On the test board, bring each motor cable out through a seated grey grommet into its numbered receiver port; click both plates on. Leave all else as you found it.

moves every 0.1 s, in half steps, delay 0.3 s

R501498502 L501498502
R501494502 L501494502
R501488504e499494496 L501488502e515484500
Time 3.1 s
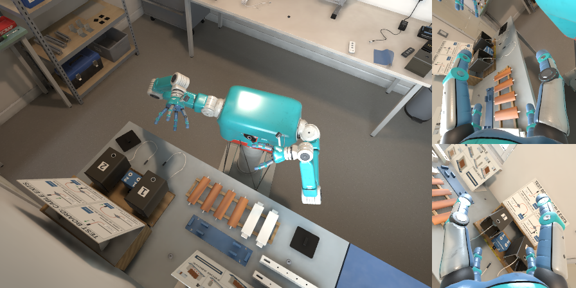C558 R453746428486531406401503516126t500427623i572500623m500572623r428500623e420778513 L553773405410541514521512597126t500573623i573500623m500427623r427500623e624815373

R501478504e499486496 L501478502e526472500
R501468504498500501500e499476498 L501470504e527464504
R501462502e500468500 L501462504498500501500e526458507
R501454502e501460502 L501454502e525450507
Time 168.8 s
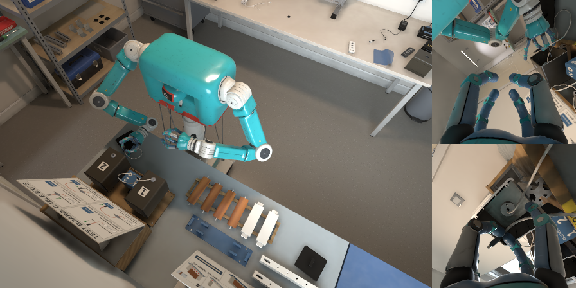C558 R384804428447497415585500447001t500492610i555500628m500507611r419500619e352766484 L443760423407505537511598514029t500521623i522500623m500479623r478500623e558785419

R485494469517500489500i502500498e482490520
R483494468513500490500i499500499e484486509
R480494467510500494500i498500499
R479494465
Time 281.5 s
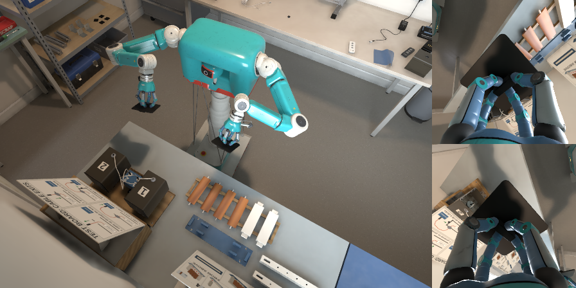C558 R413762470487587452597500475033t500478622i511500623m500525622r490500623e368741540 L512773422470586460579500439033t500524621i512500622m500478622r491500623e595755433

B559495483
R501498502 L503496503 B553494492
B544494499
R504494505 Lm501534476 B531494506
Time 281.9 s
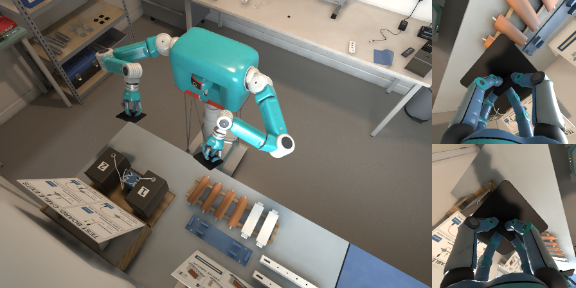C558 R396763456484587453594500467033t500478622i511500623m500525622r490500623e358741530 L490773399466587463574500433033t500524621i512500622m500478622r491500623e573755403

Lm501534476 B517493515
Lm501534476
Li469501477m501534477
Lm501534477
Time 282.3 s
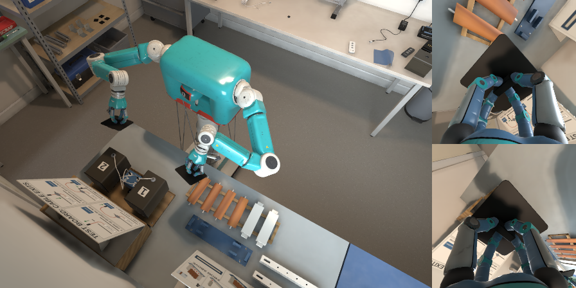C558 R382763446481587455592500461033t500478622i511500623m500525622r490500623e349741522 L473773384464587465570500428033t500524621i512500622m500478622r491500623e557755383

Lm501534477
Ri470501478m499463473 Lm501534477
Lm501534476
Lm501534477
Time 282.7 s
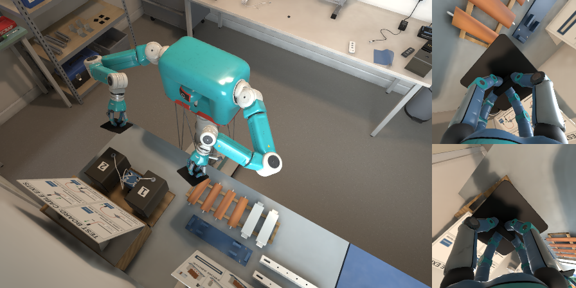C558 R383762442482587454593500464033t500478622i511500623m500525622r490500623e347741517 L476773383465587464572500430033t500524621i512500623m500478621r491500623e559755384

Lm501534476
Lm501534476
Lm501534476
R501504497494500502500 L493502505495500504500m501534476 B500500500
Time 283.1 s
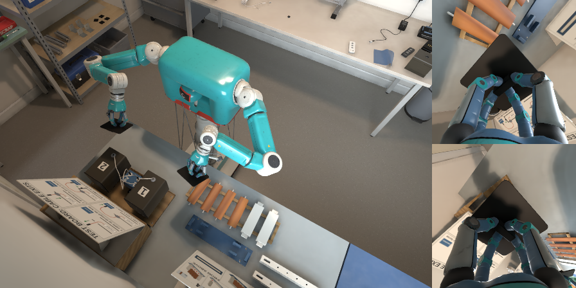C558 R383763442482587454593500464033t500478622i511500623m500525622r490500623e347741516 L476773383465587464572500430033t500524621i512500623m500478621r491500623e560755384

R504518488488502507500 L480510508489498509500m501534476
R504532477480504510500 L465520516482496514500m501534476
R505540470473504513500 L454528521476494516500m501534476
R505544470470506516500 L449530523473492519500m501534476
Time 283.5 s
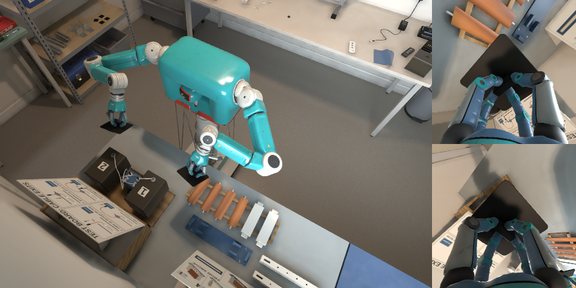C558 R383763441482586453593500464033t500478622i511500623m500525622r490500623e347742517 L476773383464586463572500430033t500524621i512500623m500478621r491500623e559756384

R508546473468506517500 L448530525472492522500m501534476
R510546477468504517500 L450530526472494522500m501534476
R511544480468504517500 L453530528472494522500m502534476
R513542484467504515500 L456528531472494522500m502534476
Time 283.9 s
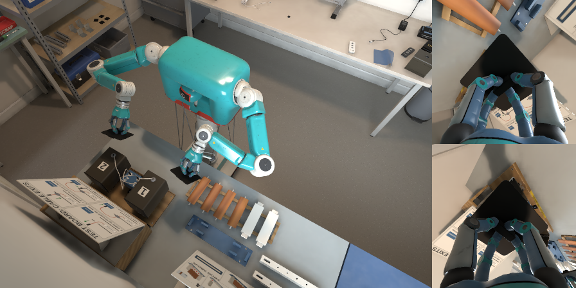C558 R384773434471572437592502460033t500478622i511500623m500525622r490500623e350753516 L465780387456572446576497435033t500524621i512500623m500478621r491500623e550766387

R513542490467506515500 L459528532472494522500m502534476
R516540496468506517500 L459528532470494521500m502534476
R518538501468504517500 L461528531470494521500m502534476
R519536505468504517500 L461528533472494522500m502534476
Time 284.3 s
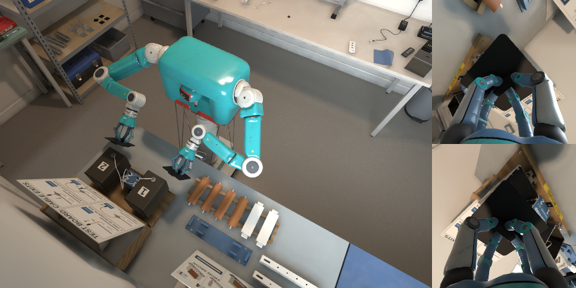C558 R387782429462552423590502456033t500478622i511500623m500525622r490500623e355767519 L454786393449552431579497439033t500524621i512500623m500478621r491500623e541777392

R519536510468504517500 L462528535472494522500m502534476
R520536511468506517500 L464526534472494522500m502534476
R520534513467506515500 L466526533472494522500m502534476
R520528511473504513500 L469522530477494518500m502534476e458522534
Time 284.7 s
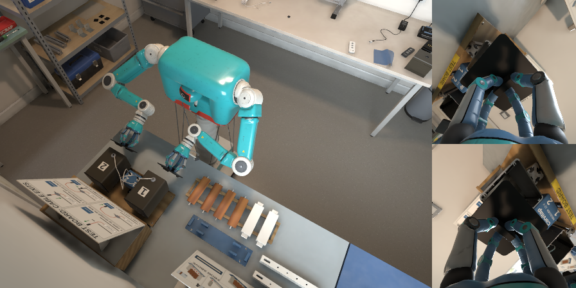C558 R390790429455531416588502453033t500478622i511500623m500525622r490500623e360777522 L447792398446531421582497443033t500524621i512500623m500478621r491500623e534783398

R515520511478502511500i470501478m499463473r532501474 L476516525482496514500m502534476
R509512507486500508500 L484508515489498509500m502534476
L496504506m502534476
Li469501478m502534476
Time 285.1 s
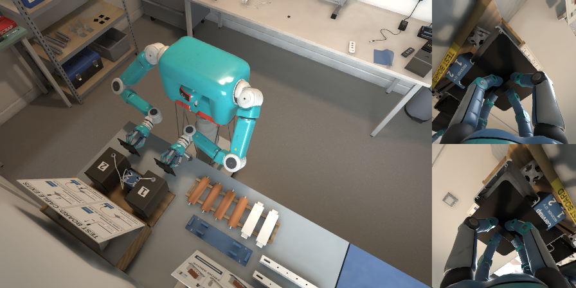C558 R394797432449507414586500449033t500478622i511500623m500525622r490500623e368787526 L439797405447507415585499447033t500524621i512500623m500478621r491500623e526790406

Lm502534476
Lm502534476
Lm502534476
L501498497m502534476
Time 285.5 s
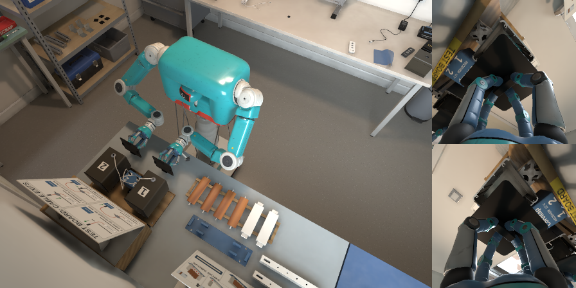C558 R395799432449500414586500449033t500478622i511500623m500525622r490500623e369789527 L437799407448500415585500448033t500524621i512500623m500478621r491500623e523791409

L499506481m502534476r534500471
L495514461m502534476
L493516451m502534476
L494516453m502534476
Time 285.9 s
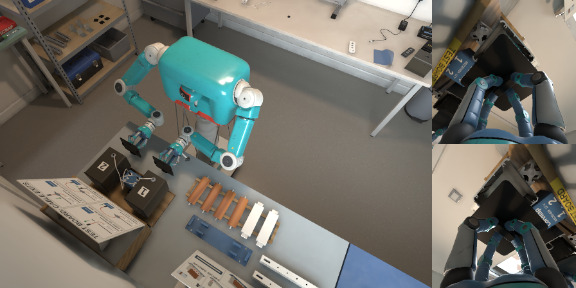C558 R395799432449500414586500449033t500478622i511500623m500525622r490500623e369789527 L437799407448501415585500448033t500524621i512500623m500478621r491500623e523791409

L493510462m502534476
L491504471501500502500m502534476
L490500480m502534476
L491498484m502534476
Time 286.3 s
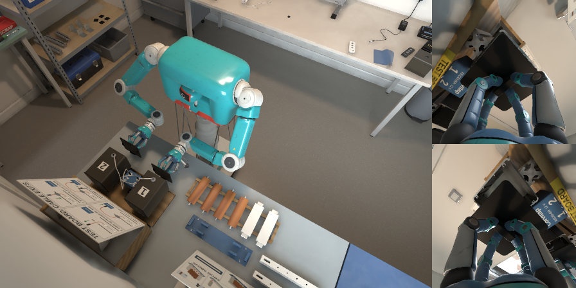C558 R395799432449500414586500449033t500478622i511500623m500525622r490500623e369789527 L436803397448501415585500448033t500524621i512500623m500478621r491500623e525790406

L493496488m502534476e493490492
L493498488m502534476
L493498488m502534476
L491496484m502534476r533500471
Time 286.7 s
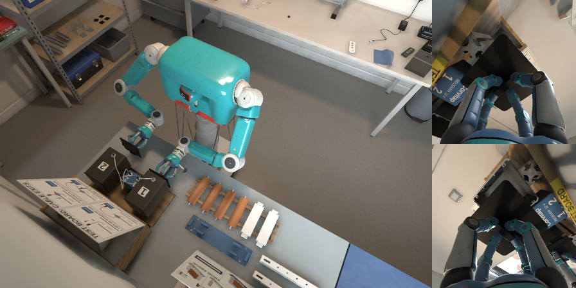C558 R395799432449500414586500449033t500478622i511500623m500525622r490500623e369789527 L433803392448500415585501448033t500524621i512500623m500478621r491500623e525789405

L487496479t500474485i470501478m502534476
L486496476t500476487i466500470m500534478r534500469
hold
L487496477
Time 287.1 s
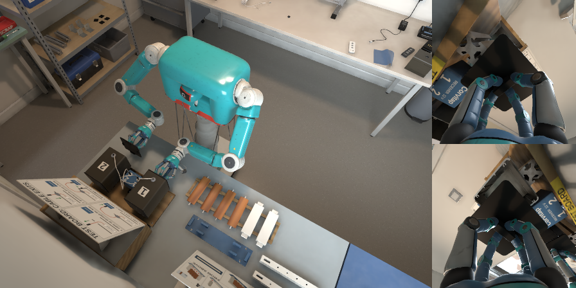C558 R395798433449500414586500449033t500478622i511500623m500525622r490500623e369789527 L433803391448501415585501448033t500524621i512500623m500478621r491500622e524788404

hold
hold
L492496486
L497496493
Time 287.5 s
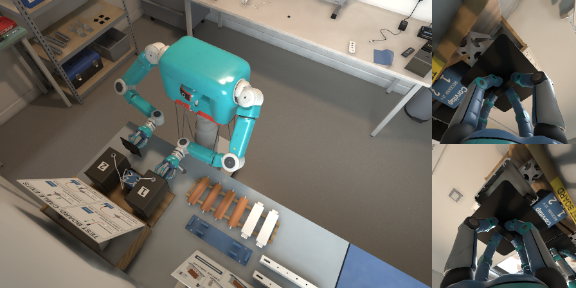C558 R395798433449500414586500449033t500478622i511500623m500525622r490500623e369789527 L433804391448501415585501448033t500524621i512500622m500478621r491500622e524788404

L503496501
L506496509
L506496509
L506496509
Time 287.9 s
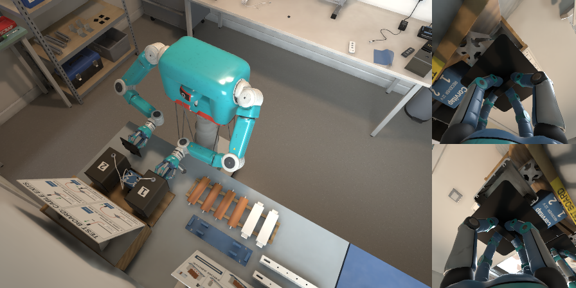C558 R395799432449500414586500449033t500478622i511500623m500525622r490500623e369789527 L433804391448501415585501448033t500524621i512500622m500478621r491500622e524788404

hold
hold
L501496502
Rt500526483m499463472r532500475
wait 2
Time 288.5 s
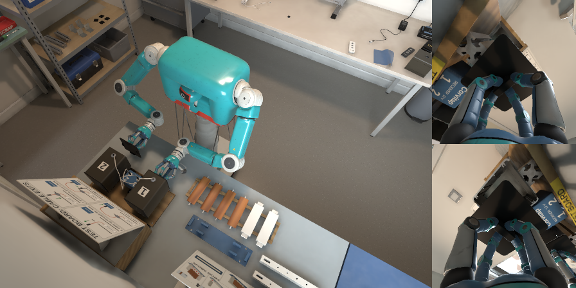C558 R395799432449500414586500449033t500478622i511500623m500525622r490500623e369789527 L433804391448501415585501448033t500524621i512500622m500478621r491500622e525788404

R484508493 L505496507t500485493i477500485m500522489r523500484
R467520487 L506496509t500497499i496500498m500504499r505500498
R457524483499500498500 Lt500501500i501500500m500499500r499500500
R461522483 Lt500502500i502500500m500498500r498500500
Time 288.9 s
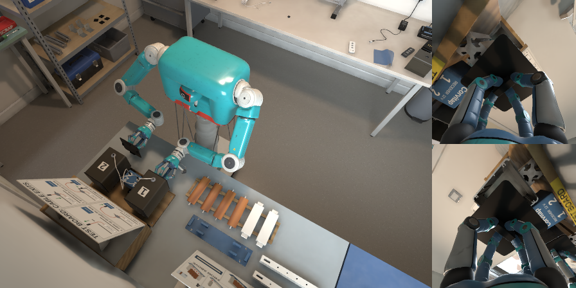C558 R394799432449500414586500449033t500478622i511500623m500525622r490500623e369789527 L433804391448501415585501448033t500524621i512500622m500478622r491500622e525788404

R469514482499500498500 Lt500503499i502500499m500497499r497500499
R477506481 Lt500506500i508500499m500495500r491500499
R484500483 L501498502t500512501i521500499m500490501r479500500
R490498485 L500498500t500509502i519500500m500492501r480500501
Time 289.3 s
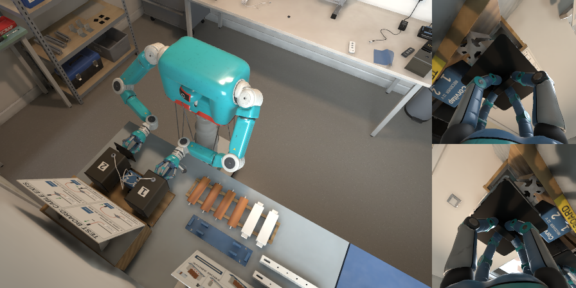C558 R386805428449500414586499449033t500478622i511500623m500525622r490500623e367787528 L433803391448501415585501448039t500527622i515500623m500475622r489500623e525788405

R492496486 Lt500503501i513500501m500496501r484500501
R495496487 Lt500497500m500499500
R496498489 L503496503t500496500
R493496488e497494486 L506496509t500498500
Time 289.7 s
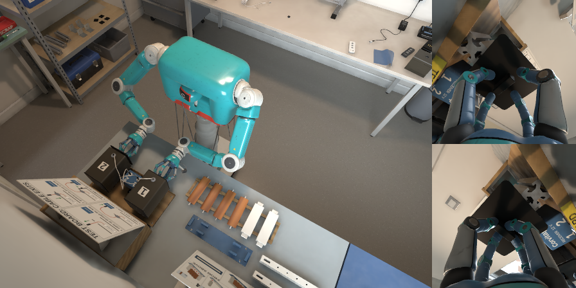C558 R382805424449500414586498449033t500478622i511500623m500525622r490500623e367786526 L433803392448501415585501448057t500537623i531500623m500467623r472500623e525788405

R489496483 L511498517
R487496479i471500479 L516498528
R487496479t500525486i466500471m500465479r534500470 L525494540
R487496479 L530490548
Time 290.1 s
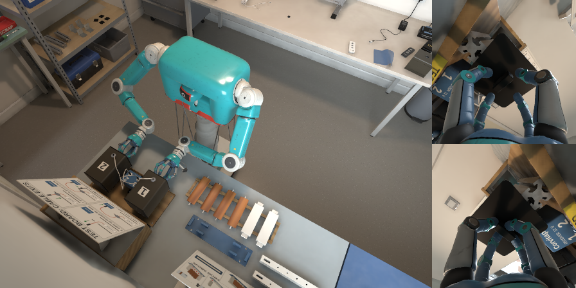C558 R382805423449501414586498449033t500478622i511500623m500525621r490500623e367786524 L434803393448500415585501448054t500534623i534500623m500467623r466500623e525788405

L527488545
L521490537
L512494519
hold
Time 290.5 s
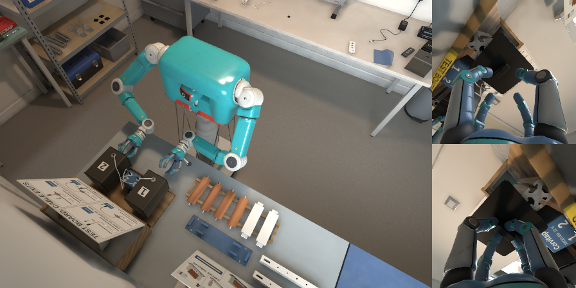C558 R382806423449501414586498449033t500478622i510500622m500525622r490500622e367786524 L440802402448500415585501448054t500534623i534500623m500467623r466500623e528791407

hold
hold
hold
hold
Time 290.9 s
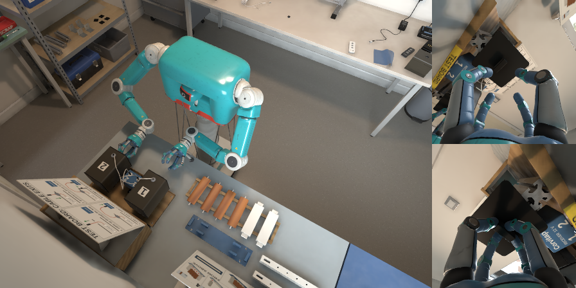C558 R382806423449501414586498449033t500478622i510500622m500525622r490500622e367786524 L442800406448500415585501448054t500534623i534500623m500467623r466500623e529793409

L496502495
L495504493
L495502493
hold
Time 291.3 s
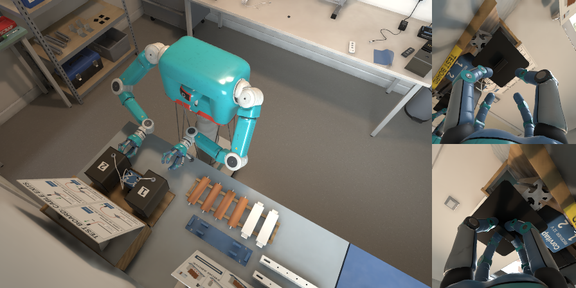C558 R382806423449501414586498449033t500478622i510500622m500525622r490500622e367786524 L442800406448500414586501448054t500534623i534500623m500467623r466500623e529793409

hold
R493496488
R498496494
R501496504
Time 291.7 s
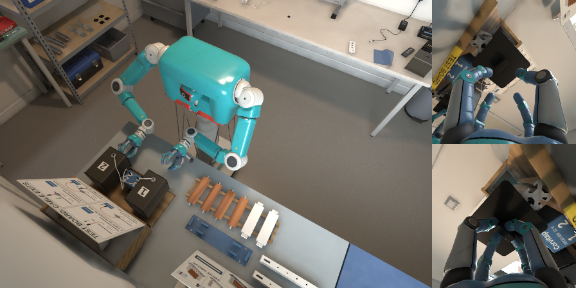C558 R382806423449501414586498449033t500478622i510500622m500525622r490500622e367786524 L442801406448500414586501448054t500534623i534500623m500467623r466500623e528793409

R506496509
R506496510
hold
hold
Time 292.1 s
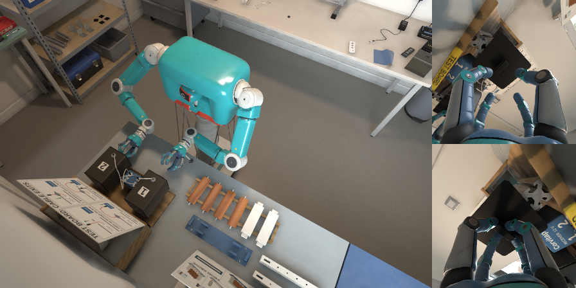C558 R382805423449501414586498449033t500478622i510500622m500525622r490500622e367786524 L441801405448501414586501448054t500534623i534500623m500467623r466500623e528793409

R501496504
hold
hold
hold
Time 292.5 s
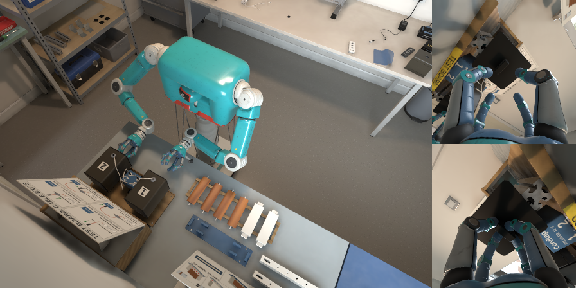C558 R382805423449501414586499449033t500478622i511500622m500525622r490500622e367786525 L441801405448501414586501448054t500534623i534500623m500467623r466500623e528793409

R501496502
hold
hold
hold
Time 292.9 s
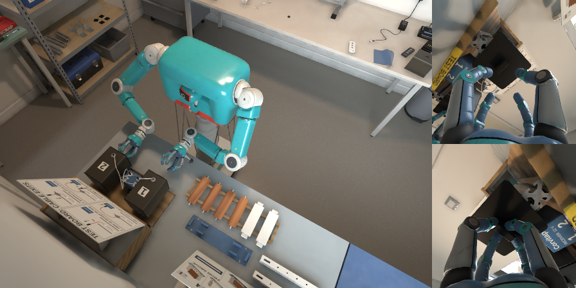C558 R382805423449501414586498449033t500478622i511500622m500525622r490500622e367786525 L442801405448501414586501448054t500534623i534500623m500467623r466500623e528793409

Rt500518491i474500481m500473486r526500481
R504496505t500506498i491500496m500491497r509500496
R506496509t500499500i501500500m500501500r499500500
Rt500498500i502500500m500502500r498500500
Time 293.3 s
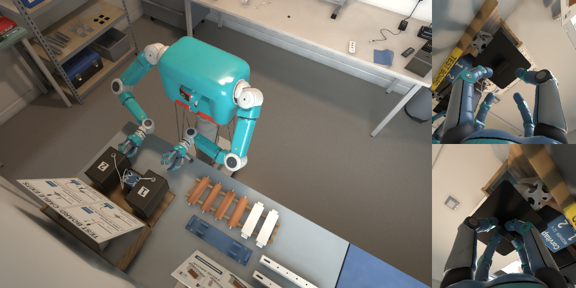C558 R382805423449501414586499449033t500478622i511500622m500525622r490500622e367786525 L442801405448501414586501448054t500534623i534500623m500467623r466500623e528793409

Rt500497499i503500499m500503499r497500499
Rt500496500i504500499m500503500r495500500
Rt500487500i521500499m500512500r479500500
Rt500490501m500509501
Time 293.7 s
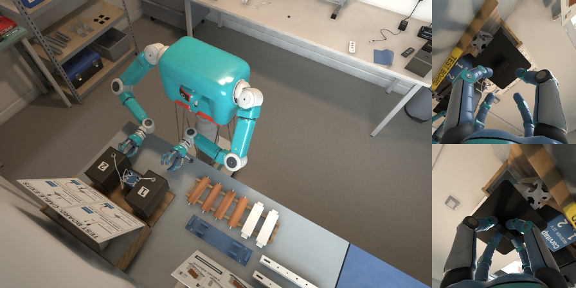C558 R382805423449500414586498449038t500476623i514500624m500528623r488500623e367786525 L442801405448501414586501448054t500534623i534500623m500467623r466500623e528793409

Rt500495501i516500500m500505501r484500500
Ri507500500m500499500
Rm500497500
hold
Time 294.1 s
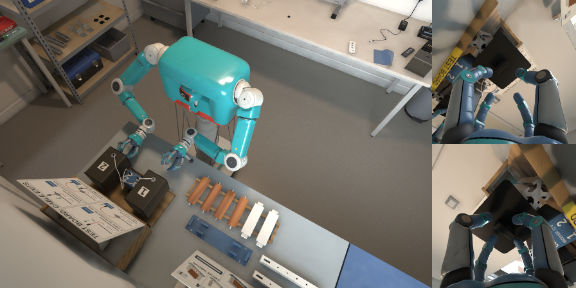C558 R382805424449500414586499449057t500465623i530500623m500536623r472500623e367786525 L442801405448500414586501448054t500534623i534500623m500467623r466500623e528793409

hold
hold
R500498500
hold
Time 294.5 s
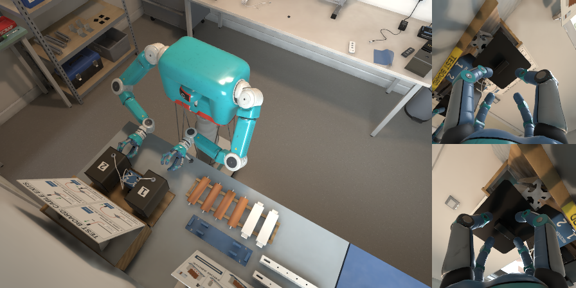C558 R382805424449501414586499449054t500466623i534500623m500534623r467500623e367786525 L442801405448500414586501448054t500534623i534500623m500467623r466500623e528793409

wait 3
R503496503
R506496510
R513498521
R519496531
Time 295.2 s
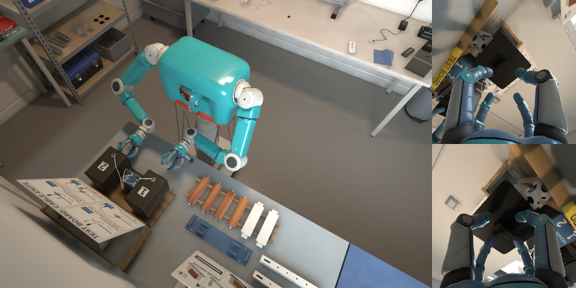C558 R382805424449501414586499449054t500466623i534500623m500534623r467500623e367786525 L442801405448500414586501448054t500534623i534500623m500467623r466500623e528793409

R526490543
R532486552
R529486551e502504527
R525490540e502502521
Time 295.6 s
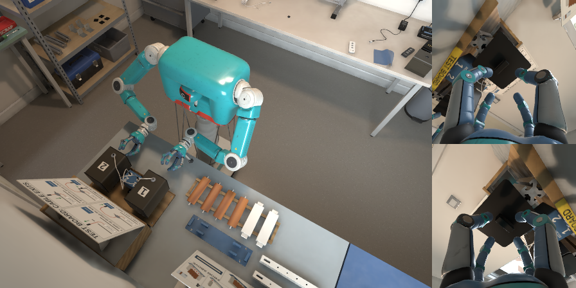C558 R385805429449501414586498449054t500466623i534500623m500534623r467500623e367787528 L442801405448500414586501448054t500534623i534500623m500467623r466500623e528793409

R513494523e502502510
hold
hold
hold
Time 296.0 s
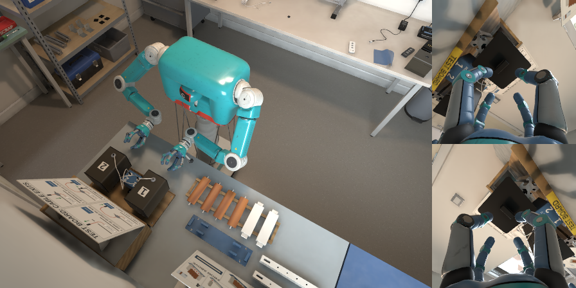C558 R391803438449501414586498449054t500466623i534500623m500534623r467500623e368788534 L442801405448500414586501448054t500534623i534500623m500467623r466500623e528793409

hold
hold
hold
hold
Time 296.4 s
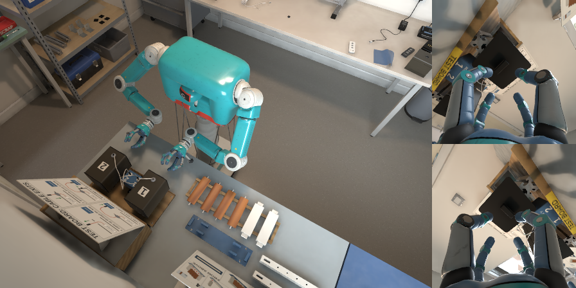C558 R391803439449501414586499449054t500466623i534500623m500534623r467500623e368788534 L442801405448500414586501448054t500534623i534500623m500467623r466500623e528793409

hold
hold
hold
hold
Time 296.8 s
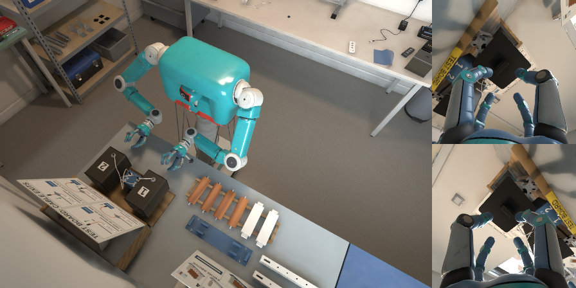C558 R391803439449501414586498449054t500466623i534500623m500534623r467500623e368788534 L442801405448500414586501448054t500534623i534500623m500467623r466500623e528793409

done
